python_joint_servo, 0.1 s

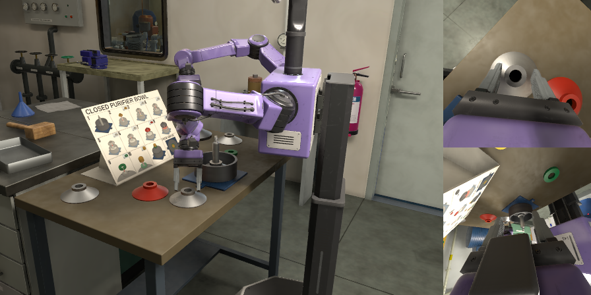R joints 126 44 52 90 120 99 -128, 479 -169 1064, -33 45 -83, -80 -60 0, 62. L joints 113 47 48 129 49 117 144, 335 277 895, -16 54 -83, 96 28 0, 62. Torso joints 748. Base. Camera -102 1406 1471, 26 -90 -34, -96 -28 2
right.servo_j([2.207, 0.766, 0.900, 1.571, 2.090, 1.730, -2.228])
right.gripper.move(0.062)
left.servo_j([1.966, 0.827, 0.843, 2.256, 0.856, 2.049, 2.511])
left.gripper.move(0.062)
torso.move(0.748)
base.move(0.000, 0.000, 0.000)

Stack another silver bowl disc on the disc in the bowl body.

left.servo_j([1.966, 0.826, 0.843, 2.254, 0.856, 2.049, 2.510])
left.gripper.move(0.025)
